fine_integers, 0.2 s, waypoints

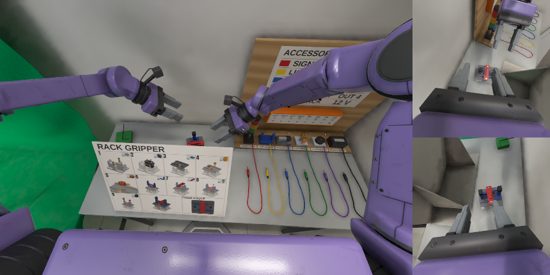R 470 -27 1016, -14 69 -71, 98 20 0, 50. L 518 116 1086, 14 -69 -71, -98 -21 1, 50. Base. Head 1 58. Camera 120 2 1538, 54 1 -84, 3 -100 0
47004,-2708,101574,-15492,-19092,-6430,5019,51764,11566,108615,19620,-15865,8090,5018,0,0,0,260,10044

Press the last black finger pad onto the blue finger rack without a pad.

done
